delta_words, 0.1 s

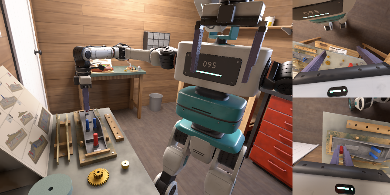R -276 357 733, 0 100 0, 43 0 -90, 13. L 202 86 441, 0 100 0, 76 0 -65, 128. Base. Camera 422, 2 36 93, 100 -6 0

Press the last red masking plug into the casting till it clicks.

R down 7 close 13 B500500500
